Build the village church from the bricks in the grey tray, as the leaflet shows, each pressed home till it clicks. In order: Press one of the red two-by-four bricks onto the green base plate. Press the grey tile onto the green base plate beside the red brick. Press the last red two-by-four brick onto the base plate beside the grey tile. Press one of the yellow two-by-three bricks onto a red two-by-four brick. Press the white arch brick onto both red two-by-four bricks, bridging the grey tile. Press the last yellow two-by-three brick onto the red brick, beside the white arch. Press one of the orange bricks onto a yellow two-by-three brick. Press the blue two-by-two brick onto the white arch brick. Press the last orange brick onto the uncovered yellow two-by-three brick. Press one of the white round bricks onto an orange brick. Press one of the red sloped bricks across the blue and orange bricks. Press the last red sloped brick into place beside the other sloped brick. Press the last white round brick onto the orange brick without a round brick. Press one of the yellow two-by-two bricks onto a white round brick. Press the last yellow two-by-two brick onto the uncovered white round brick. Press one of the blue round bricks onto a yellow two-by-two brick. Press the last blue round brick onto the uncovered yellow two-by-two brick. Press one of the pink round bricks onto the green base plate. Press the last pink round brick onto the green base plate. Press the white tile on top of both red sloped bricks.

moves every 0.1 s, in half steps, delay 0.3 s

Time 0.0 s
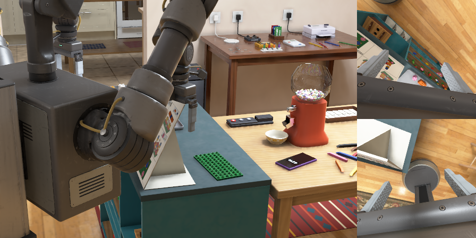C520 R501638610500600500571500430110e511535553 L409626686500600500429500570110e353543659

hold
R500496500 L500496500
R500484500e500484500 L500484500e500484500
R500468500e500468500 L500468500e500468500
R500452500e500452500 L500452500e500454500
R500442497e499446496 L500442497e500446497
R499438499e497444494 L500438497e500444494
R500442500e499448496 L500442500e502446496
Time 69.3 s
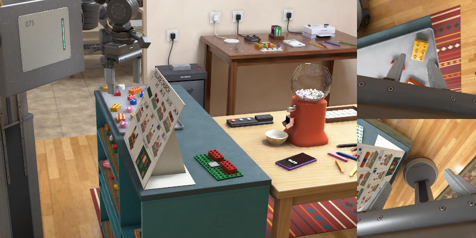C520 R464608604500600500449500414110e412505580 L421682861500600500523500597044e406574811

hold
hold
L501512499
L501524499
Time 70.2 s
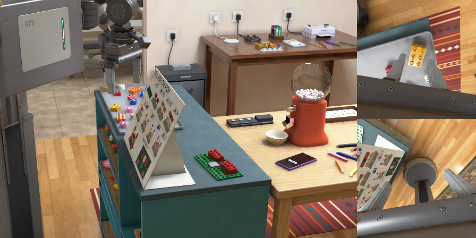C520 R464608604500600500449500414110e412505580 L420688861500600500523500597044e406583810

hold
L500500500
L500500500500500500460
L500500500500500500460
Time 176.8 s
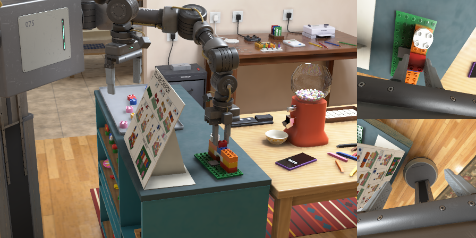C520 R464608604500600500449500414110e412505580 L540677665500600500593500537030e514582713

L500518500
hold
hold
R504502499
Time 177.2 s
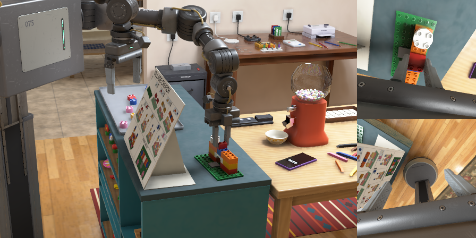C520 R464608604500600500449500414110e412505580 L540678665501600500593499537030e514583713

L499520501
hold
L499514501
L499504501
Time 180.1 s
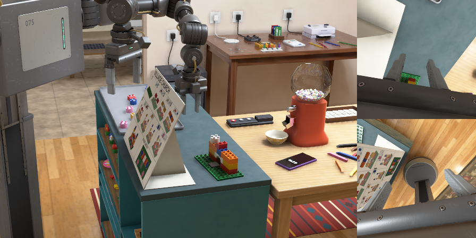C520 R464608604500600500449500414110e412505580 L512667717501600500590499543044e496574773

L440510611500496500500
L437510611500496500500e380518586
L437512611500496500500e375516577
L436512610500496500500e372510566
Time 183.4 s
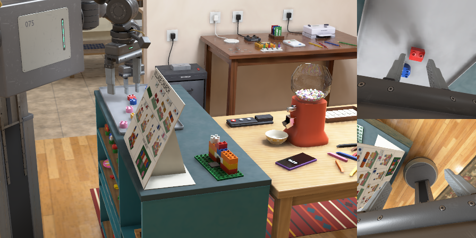C520 R464608604500600500449500414110e412505580 L451688829500600500583500555044e407578811

L499514499
hold
hold
L500500500500500500460
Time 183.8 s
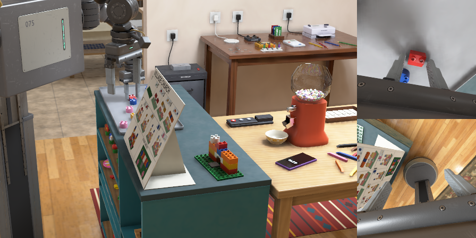C520 R464608604500600500449500414110e412505580 L451693829500600500584500555044e409581811

L500500500500500500460
L500500500500500500460
L500500500500500500469
hold
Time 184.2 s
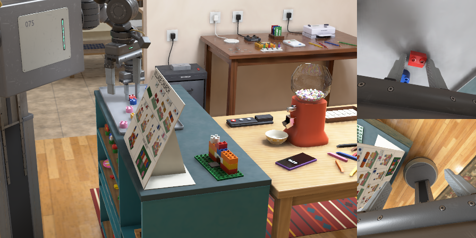C520 R464608604500600500449500414110e412505580 L451693829500600500584500555031e409582811

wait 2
L500478500
L501456499
L505436490e482460498
L509434478
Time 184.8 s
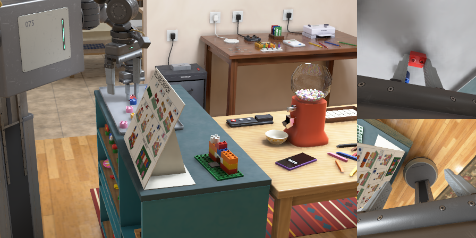C520 R464608604500600500449500414110e412505580 L451692829500600500584500555030e409581811

L522438457
L534448437500502500500
L548460414500504500500
L557470397
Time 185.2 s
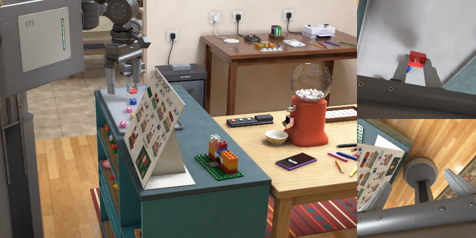C520 R464608604500600500449500414110e412505580 L452680825500600500583500555030e406573811

L561480387499504499500e548502504
L563486386499504499500e559512505
L561490384500506500500e575514504
L561490384e591516500
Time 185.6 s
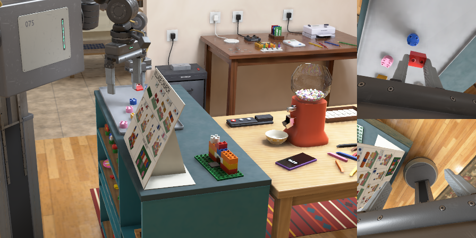C520 R464608604500600500449500414110e412505580 L462674807500600501585500553030e412570811

L561492384499504501500
L564490384499504501500
L564490384
L563490383500504500500
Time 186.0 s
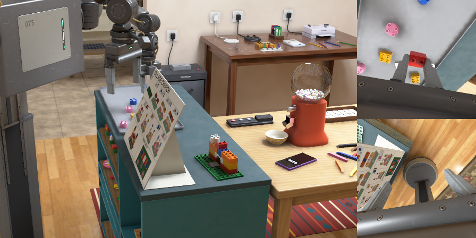C520 R464608604500600500449500414110e412506580 L474672786500600501586499551030e427573811

L563490383500504500500
L561490384500506500500
L563490386
L561490384499504499500
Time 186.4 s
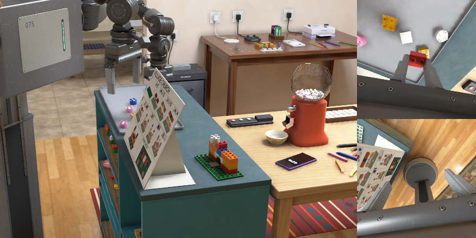C520 R464608604500600500449500414110e411505580 L485670764500600501587500549030e451575806

L561490384500504500500
L563490383500504500500e619508413
L563490383500504500500e612500406
L563490386500504500500e601496400
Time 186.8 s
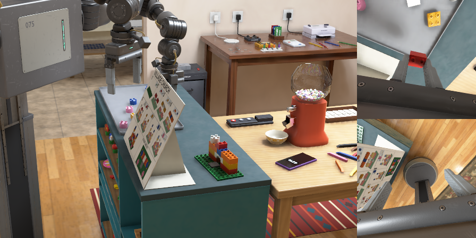C520 R464608604500600500449500414110e411506580 L497669743500600500589500546030e474579794

L561492384500504500500e594486395
Re499500501 L563490383499504499500e587474388
L563490386499504499500e574466386
L563488386499504499500e564466382
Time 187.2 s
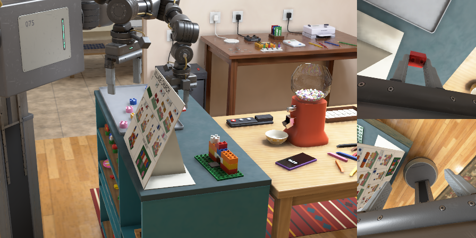C520 R465608604500600500449500414110e412505580 L508667721499600500590500544030e494578775

Re500502500 L563488383500504500500e557472377
L563490383500504500500e549480377
L563492386500504500500
L561486384499504499500
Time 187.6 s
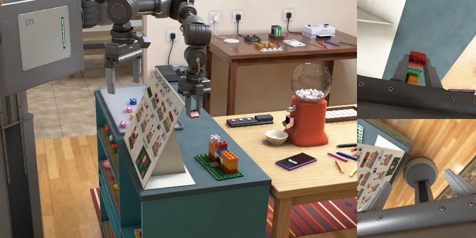C520 R464608604500600500449500414110e413504580 L520665699500600500591500542030e507572753

L558492390499504499500
L554494397499504499500
L549498409
L542500422
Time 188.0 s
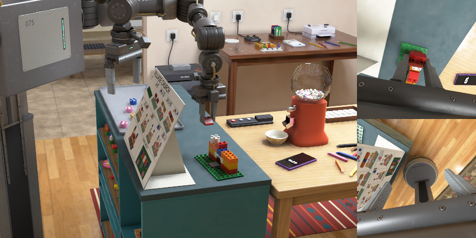C520 R464608604500600500449500414110e412505580 L531663678500600500592500539030e513571731

L534506437501502499500
L527508450
L520512462499502499500
L514514474499502499500
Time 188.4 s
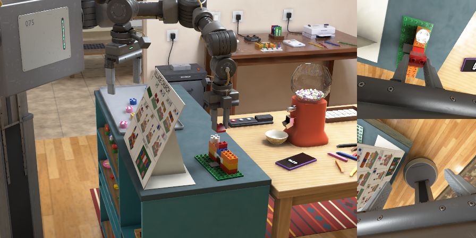C520 R464608603500600500449500414110e412505580 L540663663500600500592500538030e514572713

L509518486
L504522493
L501524499
L499524499e500506492
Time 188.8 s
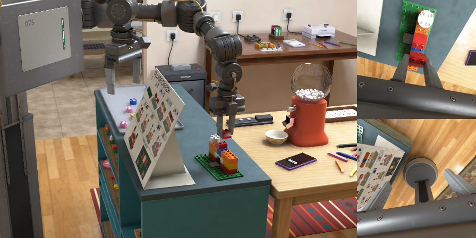C520 R464608604500600500449500414110e412505580 L543666657500600500593500537030e513574706

Re499502501 L501516499e499504493
hold
L500502500
hold
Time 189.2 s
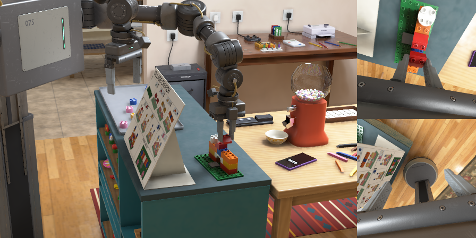C520 R465608604500600500449500414110e412505580 L543670657500600500593500537030e513576704

hold
L500506500
L500514500
L500522500
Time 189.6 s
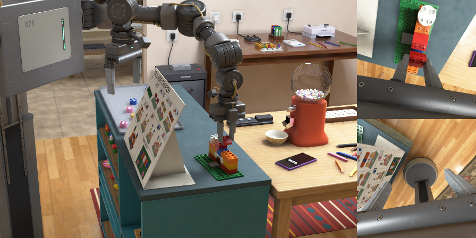C520 R464608604500600500449500414110e412505580 L543670657500600500593500537030e513576704

L499522501
L499520501
L497518503
L499514501
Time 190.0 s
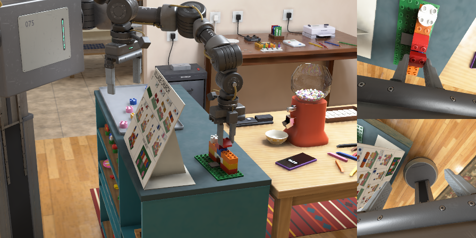C520 R464608604500600500449500414110e412505580 L543674657500600500593500537030e513579704

L500514500
L500514500
L499516499
L500518500
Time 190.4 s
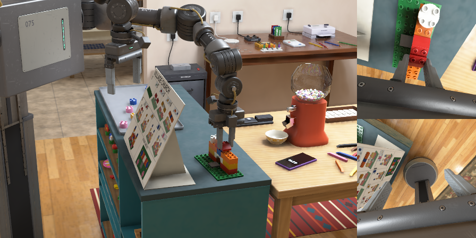C520 R464608604500600500449500414110e412505580 L543677657500600500593500537030e513581704

L500524500500500503500
hold
hold
hold
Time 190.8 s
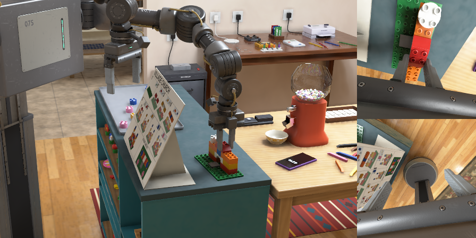C520 R464608604500600500449500414110e412505580 L543678657500600500593500537030e513582703

L500510500
L499500501500500500514
hold
L500498500
hold
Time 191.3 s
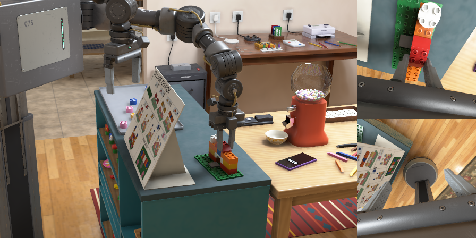C520 R464608604500600500449500414110e412505580 L543678657500600500593500537030e513582703

L499492499500500500494
L497480500
L500464503
R501500501 L497456511500498500500
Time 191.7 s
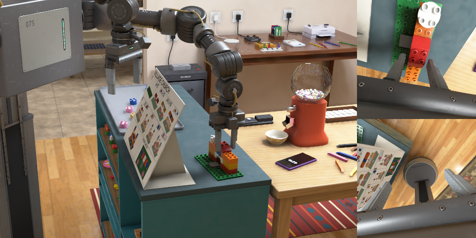C520 R464608604500600500449500414110e412505580 L543678657500600500593500537044e513581703

R500500500 L491458520500494500500
L480468540500490500500
L473478564501484501500e503478574
L465490591501480501500
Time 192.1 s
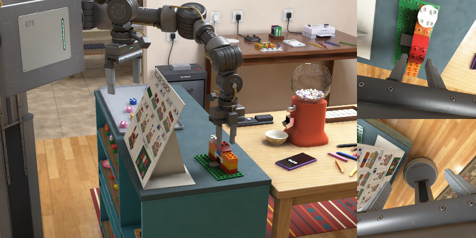C520 R465608604500600500449500414110e412505580 L543671658500600500593500537038e514577707

L457498606500476500500
L453504616500474500500
L450508619500472500500
R499500501 L450510622501472501500
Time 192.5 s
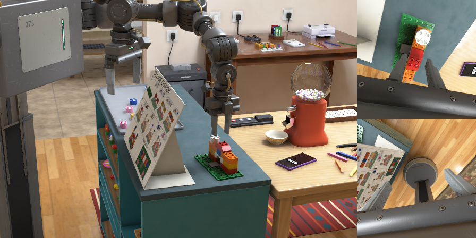C520 R464608603500600500449500414110e412505580 L537668671500600500588500547038e514574724

L450510619500472500500e462502621
L450512619500472500500
L450512619499472501500
L450512619500472503500
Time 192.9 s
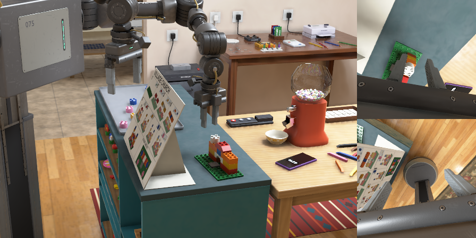C520 R464608604500600500449500414110e412505580 L528669693500600500579500562038e509576748

L451512620501472501500
L448512620501472501500
L450512619500472500500
L450510619500472500500
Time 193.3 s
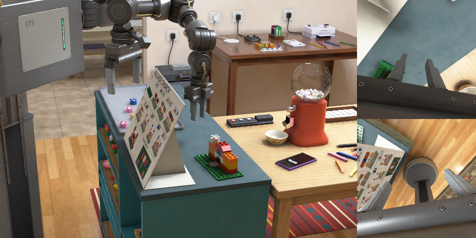C520 R464608604500600500449500414110e412505580 L519671715500600500566500575038e498577769

L451510617500474500500
L451510620500472500500
L451512617500472500500
L450512619501472501500e395502566
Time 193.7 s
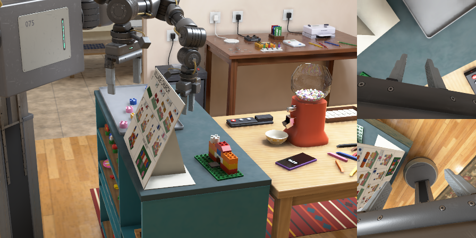C520 R464608604500600500449500414110e412505580 L510674737500600500551500586038e482578788

L450512619501472501500e394506559
L451512615500474500500
L454514609500474500500
L458518598501478499500
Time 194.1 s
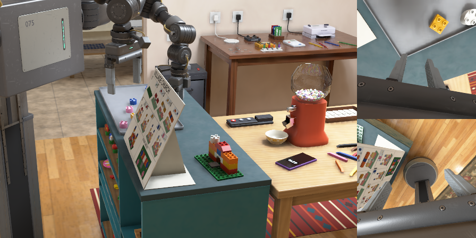C520 R464608604500600500449500414110e412505580 L501676760500600500535500594038e463579801

L466520581501482499500
L476520562500486500500
L483520543500490500500e476504506
L488520528500492500500e489508502
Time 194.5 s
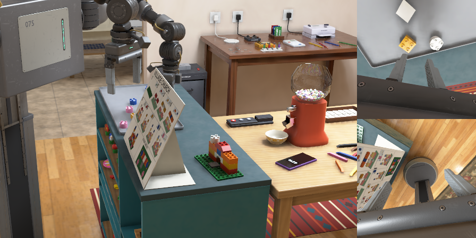C520 R464608604500600500449500414110e412505580 L493679779500600500520500598038e447579807

L492520518e493510501
Le500502500
L500506503
hold
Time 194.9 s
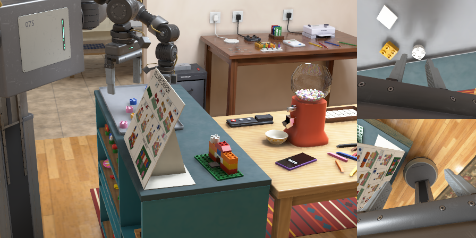C520 R464608604500600500449500414110e412505580 L490683787500600500514500599038e444580808

hold
hold
L500510497
L500522497
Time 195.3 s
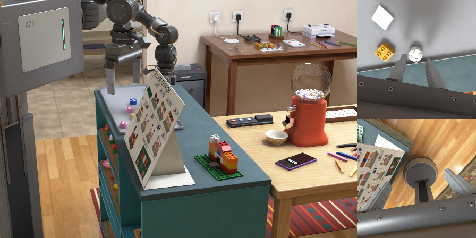C520 R464608604500600500449500414110e412505580 L490684788500600500513500599038e444579808

L500534497
L500536497
L501532499
L500526500
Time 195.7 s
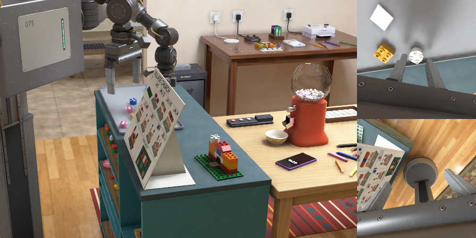C520 R464608604500600500449500414110e412505580 L490688788500600500513500599038e446580808

hold
hold
hold
L500500500500500500462
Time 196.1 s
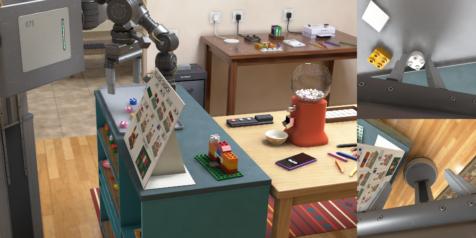C520 R464608604500600500449500414110e412505580 L490693788500600500513500599038e449581807

hold
hold
hold
hold
hold
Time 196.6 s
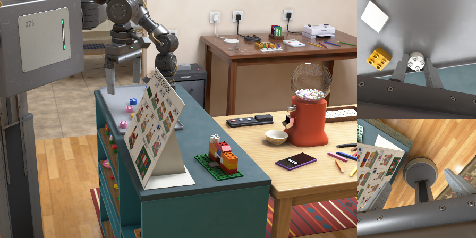C520 R464608604500600500449500414110e412505580 L490693788500600500513500599031e449581807

L499480499
L499458499
L503438492
L506434480501502501500
L515440458501506501500
L526448437501510501500
